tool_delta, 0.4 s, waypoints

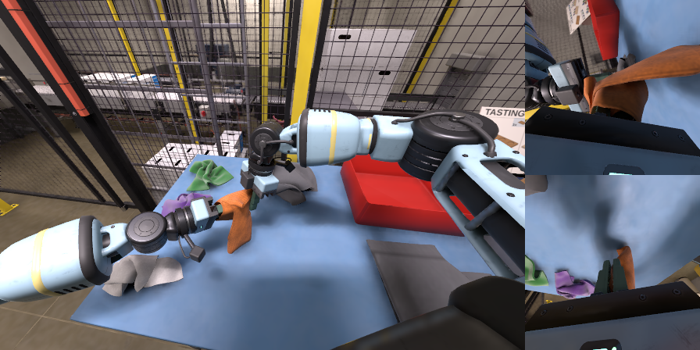R -31 399 337, -21 97 -13, 54 0 -84, 5. L -68 375 314, 83 20 53, -38 89 26, 8. Base. Head -14 40. Camera 517, 0 65 76, 100 0 0

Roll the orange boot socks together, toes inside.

R500500500500500500495 L500500492500500500501 B500500500
